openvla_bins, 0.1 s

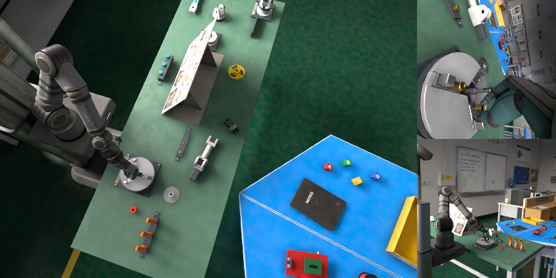R -334 163 1156, -16 66 73, 89 41 -18, 3, tips 13 28 104, 14 50 105, 6 37 56. Base. Camera 1212, 0 -32 -95

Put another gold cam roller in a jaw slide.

128 129 129 128 128 128 0 129 129 128 128 128 128 128 128 128 128 128 128
